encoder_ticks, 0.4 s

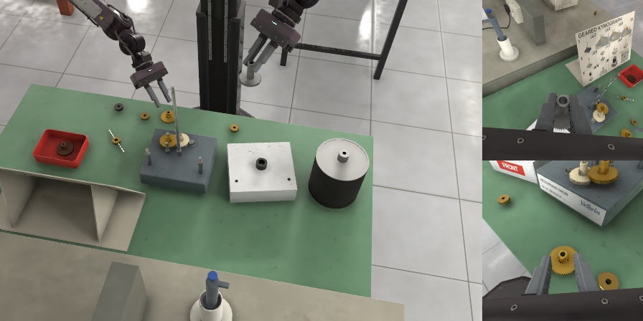R joints 39 63 -120 116 30 -14 -139, 292 -110 815, 50 58 -64, 75 -66 0, 30. L joints 94 87 -75 135 -55 0 -73, 480 200 1209, 62 -45 -64, -59 -81 0, 17. Torso joints 816. Base. Camera 1376 309 2025, -59 -8 -80, -18 98 4
2492,2765,678,3362,2394,1891,469,30,3117,3034,1191,3579,1428,2053,1214,17,816,0,0,2048

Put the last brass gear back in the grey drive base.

2492,2756,681,3354,2391,1888,473,30,3117,3035,1191,3580,1428,2054,1214,0,817,0,0,2048
